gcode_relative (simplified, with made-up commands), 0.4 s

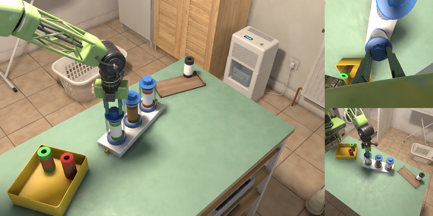R 903 -88 177, 0 -1 -100, 80 -60 0, 37. Base. Camera 520 -896 1054, 43 58 -69, 82 -58 3

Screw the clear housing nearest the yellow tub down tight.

G91 G1 X-0.4 Y-0.3 Z-0.4 A0.1 B0.0 C-21.6 S29.3
